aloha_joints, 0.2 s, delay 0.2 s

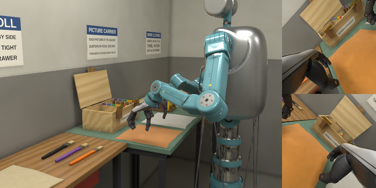R joints 35 -1 -73 100 -7 -99 72, 373 73 74, 1 0 -100, 100 -1 1, 54, tips 15 12 124, 21 81 125, 4 82 125. L joints -10 44 -8 128 21 -68 33, 374 304 74, 0 0 -100, -100 1 0, 54, tips 15 -12 124, 21 -81 126, 4 -81 125. Torso joints 382. Base. Camera -145 1436 465, 41 -89 -18, -91 -42 1
[-0.170, 0.771, -0.136, 2.240, 0.364, -1.184, 0.574, 0.56, 0.015, -0.012, 0.124, 0.021, -0.081, 0.126, 0.004, -0.081, 0.125, 0.605, -0.019, -1.267, 1.737, -0.126, -1.723, 1.255, 0.57, 0.015, 0.012, 0.124, 0.021, 0.081, 0.125, 0.004, 0.082, 0.125, 0.382, 0.000, 0.000, 0.000]

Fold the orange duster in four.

[-0.171, 0.768, -0.116, 2.263, 0.372, -1.207, 0.566, 0.56, 0.015, -0.012, 0.125, 0.021, -0.082, 0.126, 0.004, -0.081, 0.125, 0.613, -0.022, -1.261, 1.758, -0.126, -1.747, 1.246, 0.57, 0.015, 0.012, 0.124, 0.021, 0.081, 0.125, 0.004, 0.082, 0.125, 0.369, 0.000, 0.000, 0.000]
